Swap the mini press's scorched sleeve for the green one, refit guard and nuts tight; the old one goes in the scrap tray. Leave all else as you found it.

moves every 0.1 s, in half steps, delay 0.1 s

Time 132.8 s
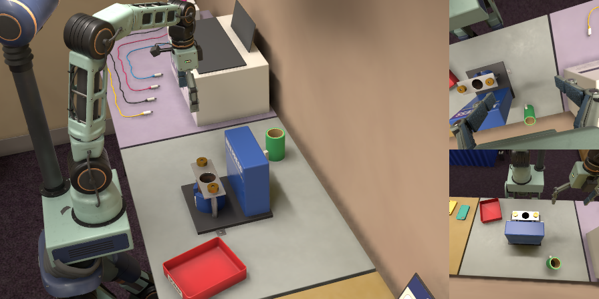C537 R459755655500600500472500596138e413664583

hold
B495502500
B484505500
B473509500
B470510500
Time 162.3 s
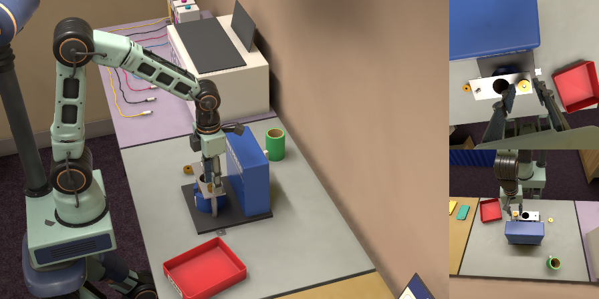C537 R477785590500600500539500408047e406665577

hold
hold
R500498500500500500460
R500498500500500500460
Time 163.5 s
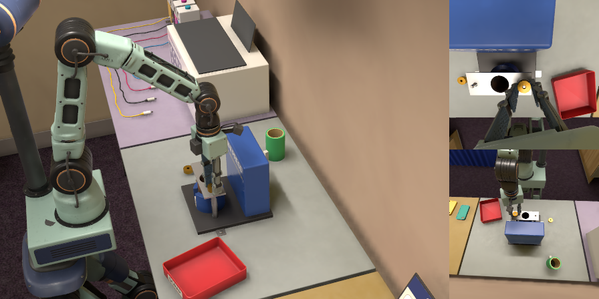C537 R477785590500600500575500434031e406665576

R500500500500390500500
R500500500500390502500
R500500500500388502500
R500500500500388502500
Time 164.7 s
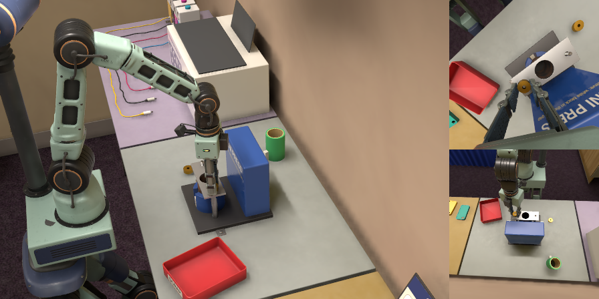C537 R477785590501600501479500598031e406665574

R500500500498388502500
R500500500500390502500
R500500500500390500500
R500500500500390500500
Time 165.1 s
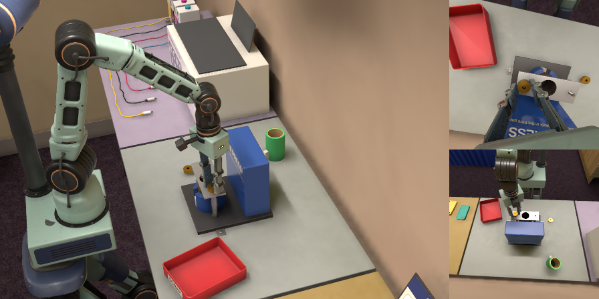C537 R477784590500600500419500559031e406665573

R500500500500388500500
R500500500500388500500
R500500500500388500500
R500500500500390500500
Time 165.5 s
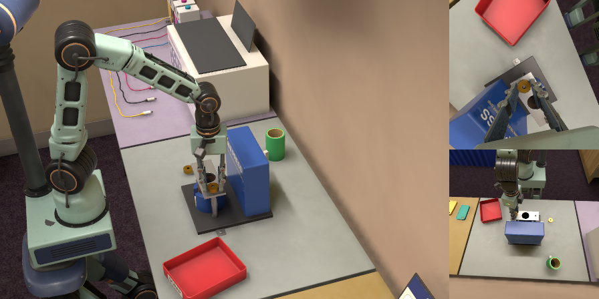C537 R477784590500600500405500469031e407665572

R500500500500390502500
R500500500500390502500
R500500500500390502500
R502500500500388502500
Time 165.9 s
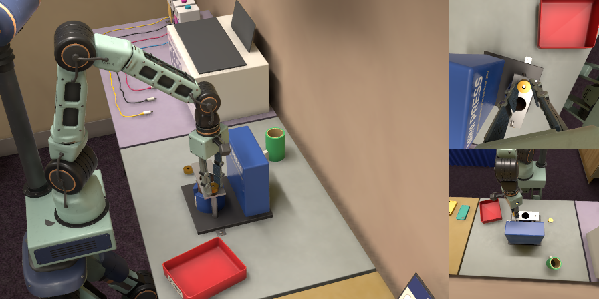C537 R477784590500600500459500409031e406665572

R502500500500398502500
R502500500500436500500
R500500500500476500500
hold
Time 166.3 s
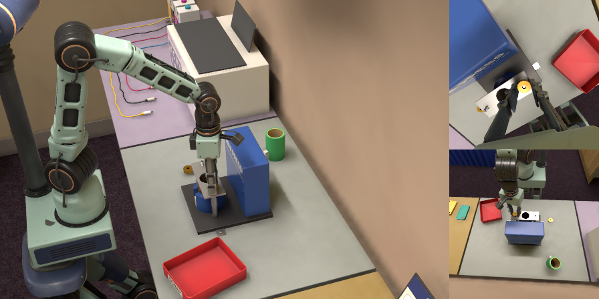C537 R477784590500600500497500400031e407665571

hold
R502500500500500500510
hold
hold
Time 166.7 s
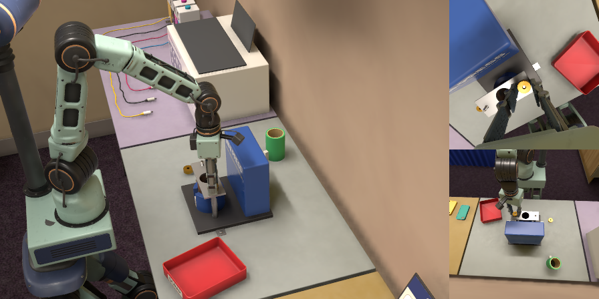C537 R477784590500600500497500400042e407665571

hold
R498500500500508500500
R498500500500546500500
R500500500500588500500
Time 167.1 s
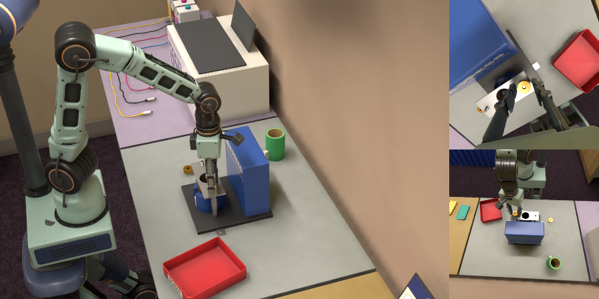C537 R477784590500600500483500401041e407665571

R500500500500608500500
R500500500498610500500
R500500500498612500500
R500500500500612500500
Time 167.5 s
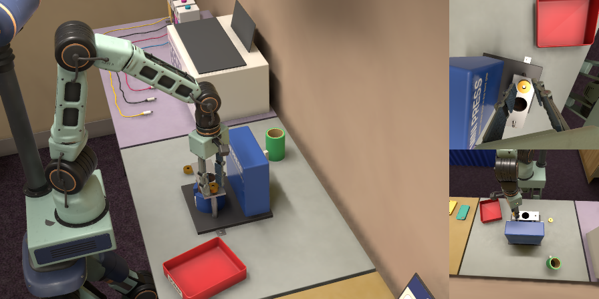C537 R477784590500600500411500455041e407665572

R500500500500610500500
R500500500500610500500
R500500502500610500500
R500500500498610500500
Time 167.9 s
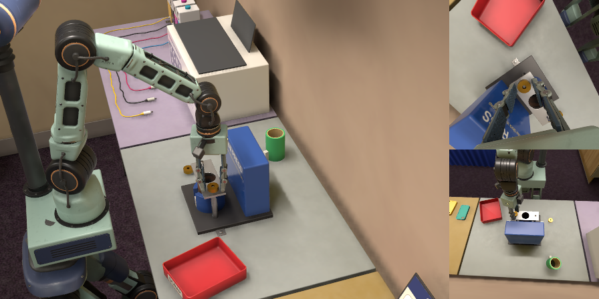C537 R477784590500600500407500536041e407665573

R500500500498610500500
R500500500500610500500
R500500500500610500500
R500500500500610500500
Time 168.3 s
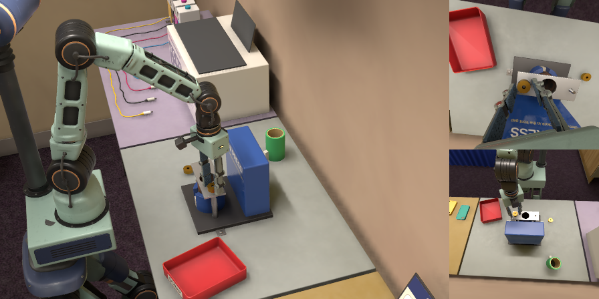C537 R477784590500600500455500589041e407665574

R500500500498610500500
R500500498498612500500
R500500500500612498500
R500500500500612498500
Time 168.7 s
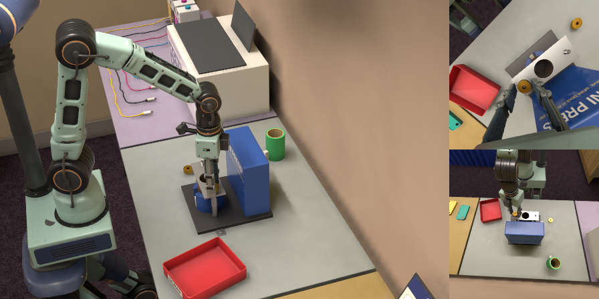C537 R477784590500600500546500589042e406665575

R500500500500610500500
R500500502500608500500
R500500500500610500500
R500500500500610500500
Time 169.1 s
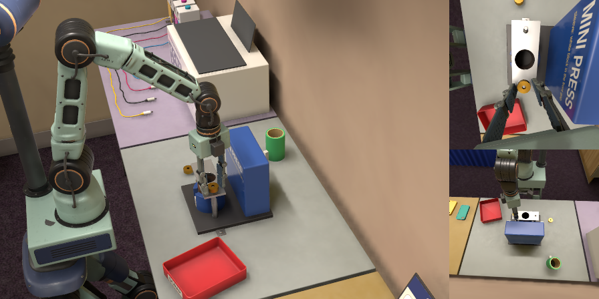C537 R477784590500600500597500526041e406665576

R500500500498612500500
R500500500498610500500
R500500500500608498500
R500500498500612498500
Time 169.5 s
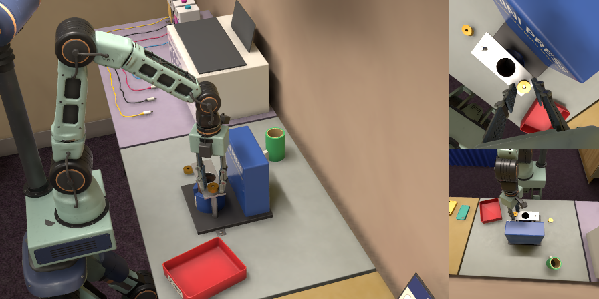C537 R477784590500600500584500446041e406665576

R500500500500612500500
R500500502500602500500
R500500500500564500500
R500500500500524500500
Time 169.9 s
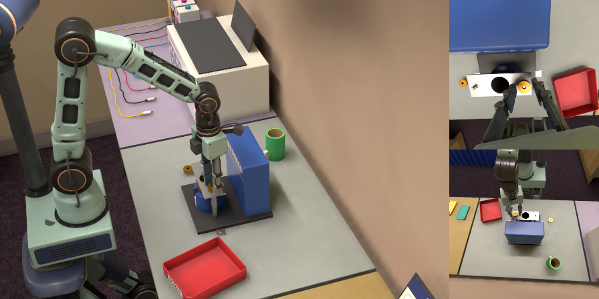C537 R477784590500600500540500409042e406665577

hold
R500500500500500500460
hold
hold
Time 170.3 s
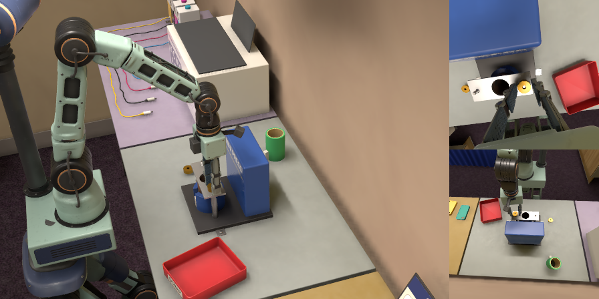C537 R477784590500600500539500408032e406665577

hold
hold
hold
R500500500500492500500
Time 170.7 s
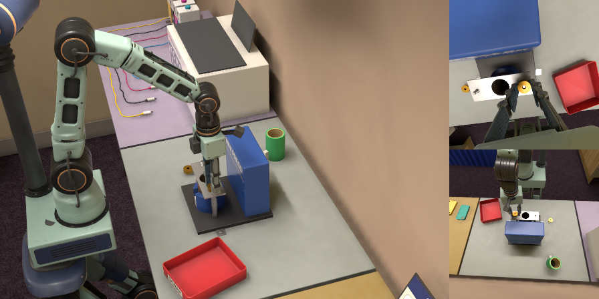C537 R477784590500600500539500408032e406665577

R500500500500452500500
R500500500500412500500e503500490
R500500500500394500500
R500498500500390500500
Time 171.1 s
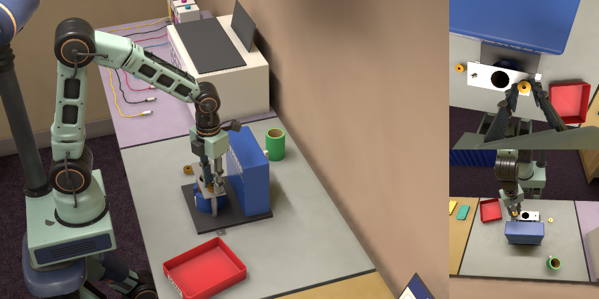C537 R477784590500600500581500442032e406665576

R500498500500390500500
R500498500500388500500
R500498500500388500500
R500498500500390502500
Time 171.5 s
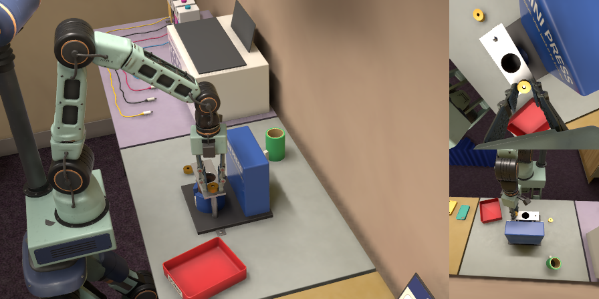C537 R477784590500600500595500531032e406665575

R500498500500388502500
R500498500500388502500
R500496500500390502500
R500496500500388502500
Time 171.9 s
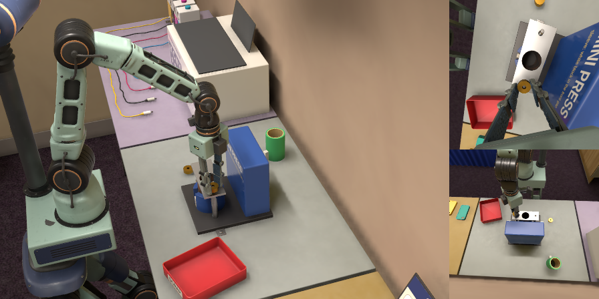C537 R477784590500600500550500587032e406665575

R500496500500390502500
R500496500500390502500
R500496500500390502500
R500496500500388500500
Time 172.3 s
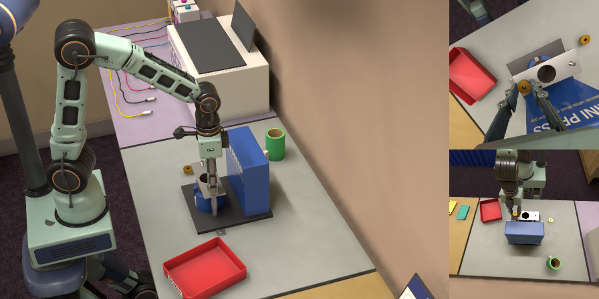C537 R477784590500600500460500591032e406665574

R500494500500388500500
R500494500500390500500
R500494500500390500500
R500494500500388502500
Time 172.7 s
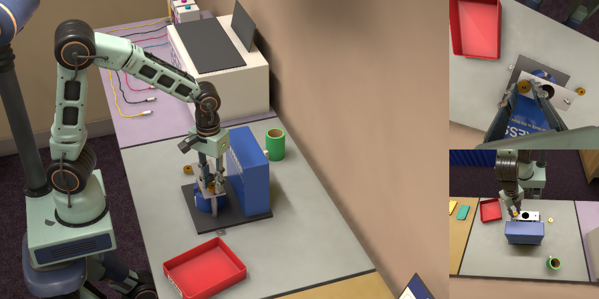C537 R477784590500600500405500532032e406665573

R500494500500388502500
R500494500500388502500
R500492500500390502500
R500492500500390502500
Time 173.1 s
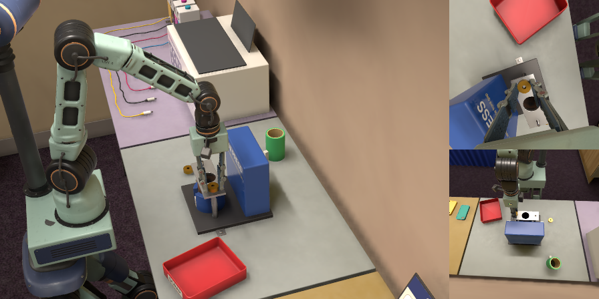C537 R477784590501600500413500450032e406665573

R500492500500390502500
R500492500500390502500
R500492500500390502500
R500492500500396502500
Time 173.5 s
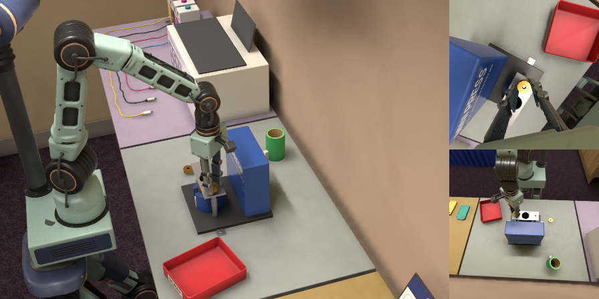C537 R477784590500600500468500405032e406665572

R500492500500434500500
R500492500500476500500
hold
hold
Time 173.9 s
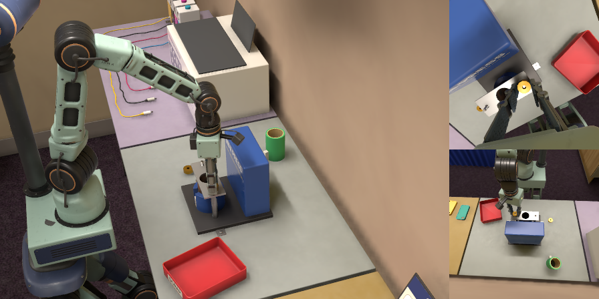C537 R477784590500600500497500400032e406665572

R500492500500500500510
hold
hold
hold
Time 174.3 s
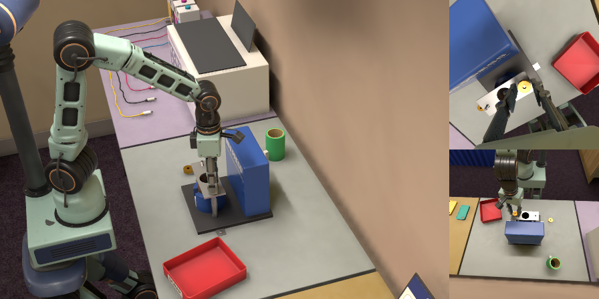C537 R477783590500600500497500400042e406665572

R498502498500508500500
R498502498498546500500
R498502500498588500500
R500502500500608500500
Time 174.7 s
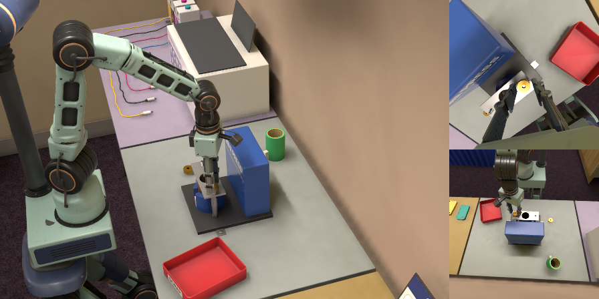C537 R477783590500600500463500407042e406665572

R500500500500610500500
R500500500500612500500
R500500502500612500500
R500502500500610500500
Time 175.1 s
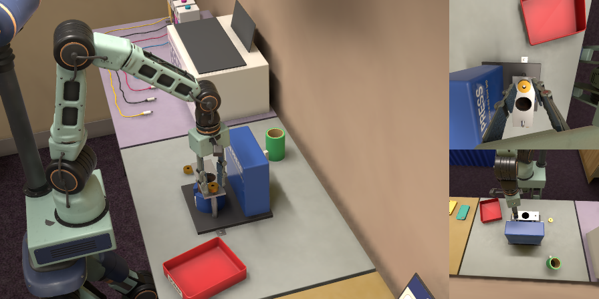C537 R477783590500600500406500465042e406665573

R500500500500610500500
R500500500500612500500
R500500500498610500500
R500502500498608500500
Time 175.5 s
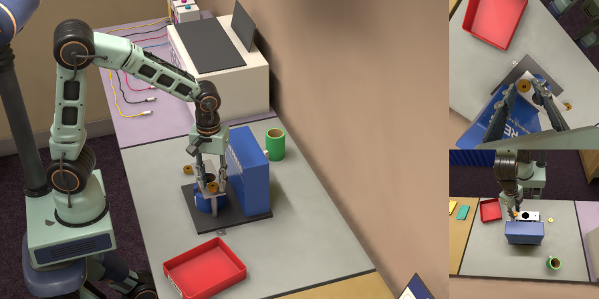C537 R477783590500600500411500545042e406665574

R500502500500612500500
R500500500500612500500
R500500500500612500500
R500500500500610500500
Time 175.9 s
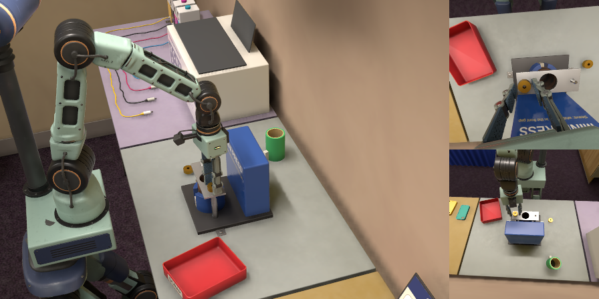C537 R477784590500600500484500599042e406665575

R500500500500610500500
R500500502498612500500
R500502500498612500500
R500502500500612498500
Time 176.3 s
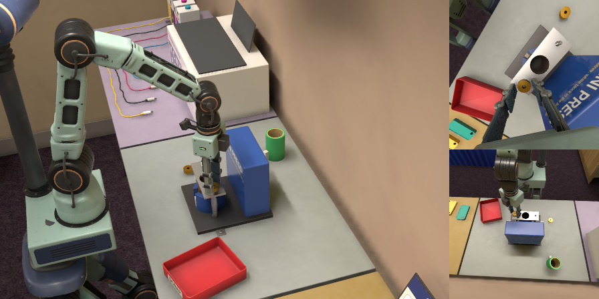C537 R477784590500600500563500577042e406665575

R500500500500610498500
R500500500500608500500e500500496
R500500500500608500500
R500500498500612500500
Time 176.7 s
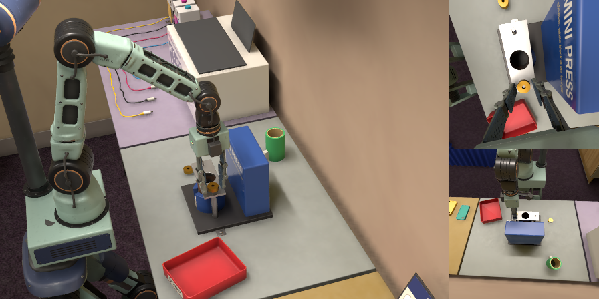C537 R477784590500600500599500516042e406665575

R498500500500610500500
R500502502498610500500
R500500500498612500500
R500500500500612500500
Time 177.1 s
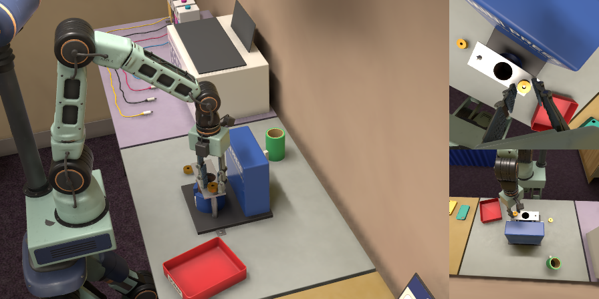C537 R477784590500600500578500437042e406665576

R500500500500602498500
R500502500500564498500
R500500500500522500500
hold
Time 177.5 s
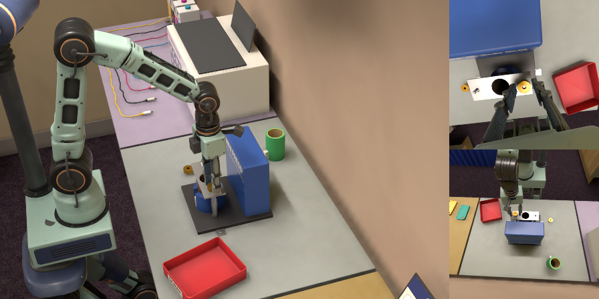C537 R477784590500600500539500408042e405665576

R500500500500500500460
hold
hold
hold
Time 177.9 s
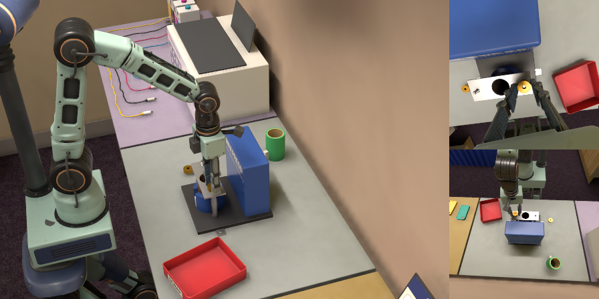C537 R477784590500600500539500408032e405665576

hold
hold
R500500500500492500500
R500500500500452500500
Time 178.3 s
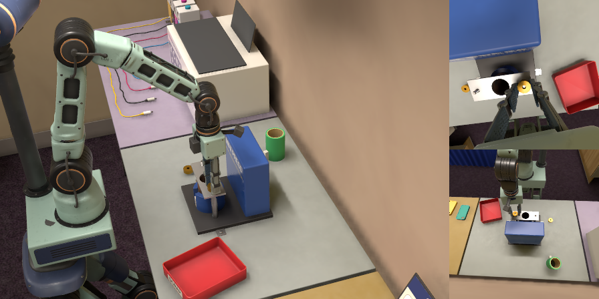C537 R477784590500600500541500409031e405665576

R500500500500412500500
R500498500500394500500
R500498500500390500500
R500498500500388502500
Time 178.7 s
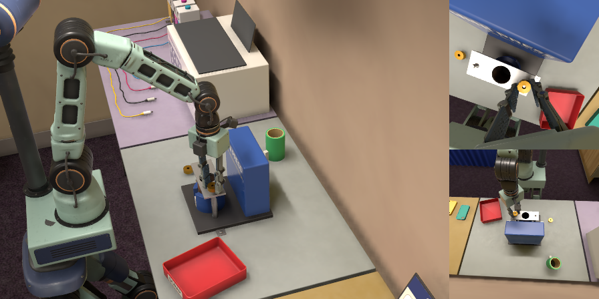C537 R477784590500600500591500460031e405665576

R500498500500388502500
R500498500500388502500
R500498500500390502500
R500498500500390502500
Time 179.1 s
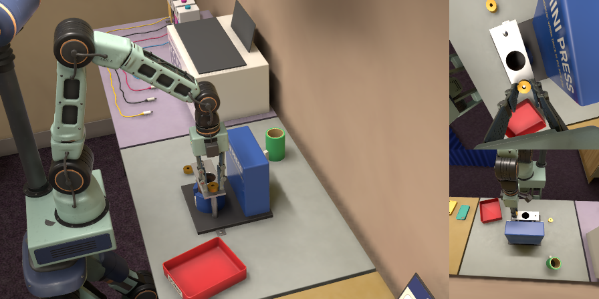C537 R477784590501600500591499541031e405665575

R500496500500390502500
R500496500500388502500
R500496500500388502500
R500496500500388502500
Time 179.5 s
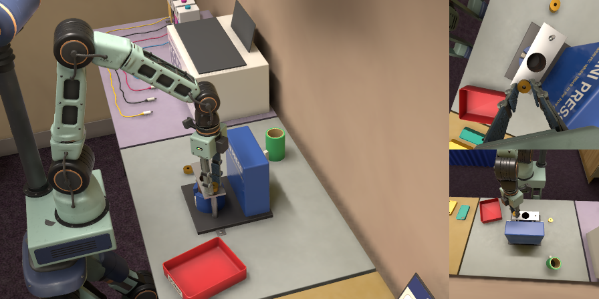C537 R477784590500600500520500598031e406665575

R500496500500390502500
R500496500500392500500
R500494500500390500500
R500494500500390500500
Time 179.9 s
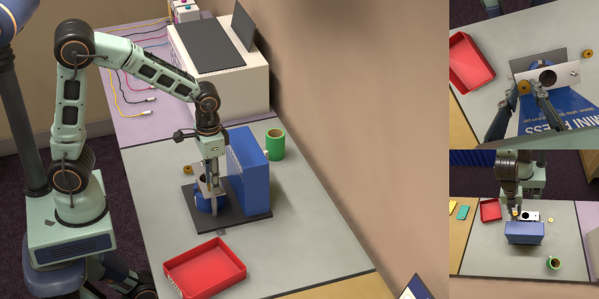C537 R477784590500600500442500581031e406665574

R500494500500388500500
R500494500500388500500
R500494500500390500500
R500494500500390502500
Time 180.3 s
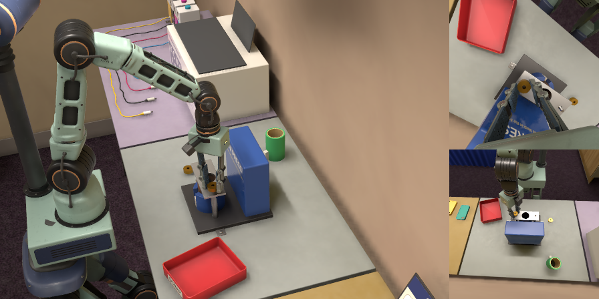C537 R477784590500600500401500510031e406665574

R500494500500390502500e501500490
R500492498500390502500
R500492498500390502500
R500492500500390502500
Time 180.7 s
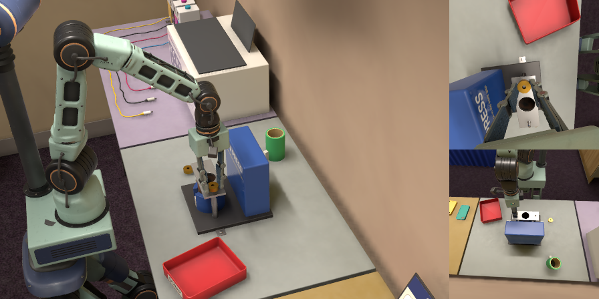C537 R477784590500600500426500433031e406665572

R500492500500390502500
R500492500500390500500
R500492500500398500500
R500492500500436500500
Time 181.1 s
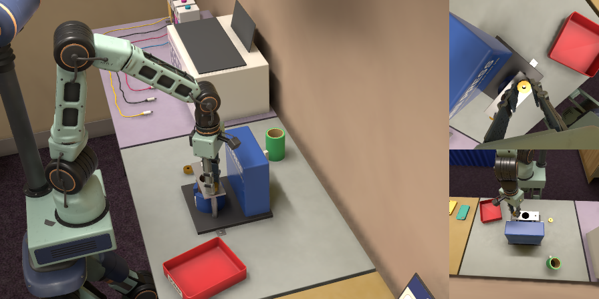C537 R477784590500600500487500401031e406665572

hold
hold
hold
hold
hold
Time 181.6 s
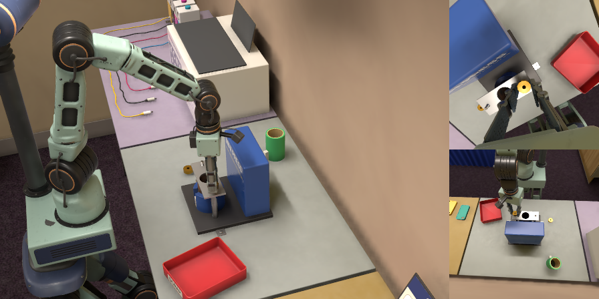C537 R477783590500600500497500400031e406665572

R498478498
R499458506500504500500
R492460539500518500500
R489478578498530502500
